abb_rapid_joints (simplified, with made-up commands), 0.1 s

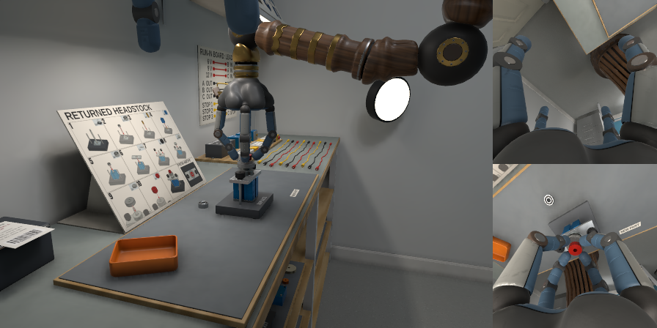R joints 1 3 18 102 -1 -104 155, 533 -386 154, 0 0 -100, -99 -12 0, 32, tips 0 -26 179, 26 0 179, 0 26 178, -26 0 178. L joints -66 62 96 120 -63 -99 37, 559 205 368, 0 0 -100, 0 -100 0, 195, tips 0 110 179, 110 0 179, 0 -110 179, -110 0 179. Torso joints 682. Base. Camera 412 435 322, 14 -96 -23, -99 -15 0
T_ROB_R: MoveAbsJ [0.6,2.5,17.7,102.4,-0.8,-104.3,154.6], v10, fine, tool0;
T_ROB_R: g_MoveTo 32.4;
T_ROB_R: Set_thumb [0.0,-26.1,178.7];
T_ROB_R: Set_index [25.8,-0.1,178.9];
T_ROB_R: Set_middle [0.3,25.9,178.4];
T_ROB_R: Set_ring [-25.5,-0.2,178.3];
T_ROB_L: MoveAbsJ [-65.7,62.2,95.7,119.8,-62.9,-98.9,36.7], v10, fine, tool0;
T_ROB_L: g_MoveTo 195.4;
T_ROB_L: Set_thumb [0.0,109.7,178.9];
T_ROB_L: Set_index [109.8,0.0,178.8];
T_ROB_L: Set_middle [0.0,-109.8,178.8];
T_ROB_L: Set_ring [-109.8,0.0,178.8];
Set_torso [681.5];
Set_base [0.0,0.0,0.0];

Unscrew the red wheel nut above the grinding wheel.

T_ROB_R: g_MoveTo 26.0;
T_ROB_R: Set_thumb [0.0,-21.1,178.7];
T_ROB_R: Set_index [20.8,-0.1,178.9];
T_ROB_R: Set_middle [0.3,21.9,178.4];
T_ROB_R: Set_ring [-21.5,-0.2,178.3];
Set_base [-0.2,0.0,0.0];
